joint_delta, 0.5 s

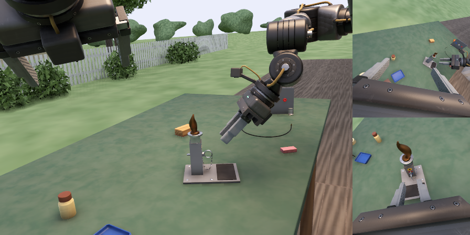R joints 90 -2 -95 117 -69 -42 -25, 449 121 107, 47 49 -73, 73 -69 0, 30. L joints 77 115 -49 128 -51 27 -73, 366 490 330, 70 -39 -59, -41 -91 11, 110. Torso joints 669. Camera -17 627 361, 76 -58 -28, -62 -78 -8

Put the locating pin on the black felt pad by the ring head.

R443490481400585484367486
